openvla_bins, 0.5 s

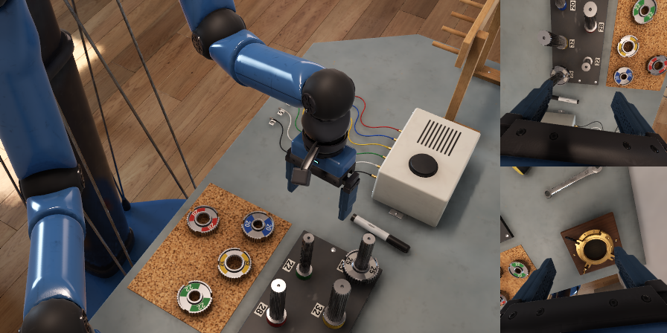R -220 337 881, 5 64 77, -67 59 -45, 94. L 118 51 1025, 2 69 72, -78 -44 45, 94. Base. Camera 1093, -1 -60 -80

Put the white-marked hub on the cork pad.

128 128 128 128 128 128 255 148 129 153 61 83 68 255 128 128 128
